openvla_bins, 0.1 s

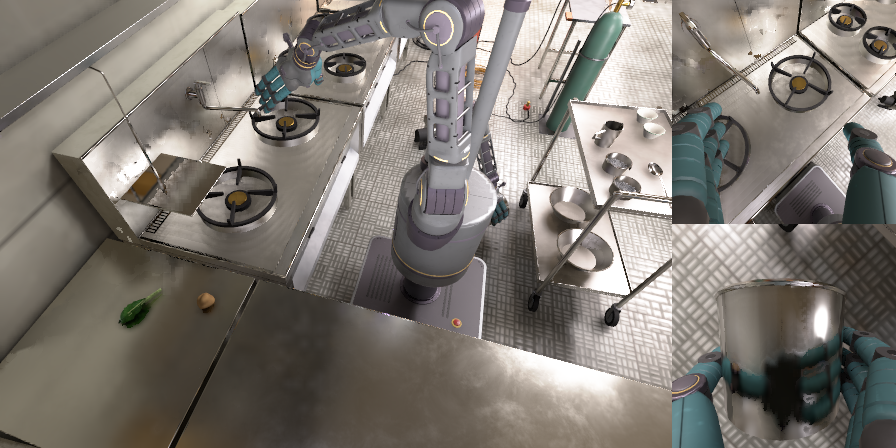R 945 -91 2370, 30 47 83, 50 67 -55, 177, tips 0 -107 233, 37 100 235, 0 98 235, -37 95 236. L -170 -509 1444, -30 10 95, 85 -42 31, 202, tips 0 120 231, 37 -117 235, 0 -117 235, -37 -117 235. Camera 1995, -2 -63 -78

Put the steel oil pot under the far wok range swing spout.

128 128 128 128 128 128 205 128 128 128 128 128 128 128 128 128 128 128 128 128 128 128 128 128 128 255 128 128 128 128 128 128 128 128 128 128 128 128
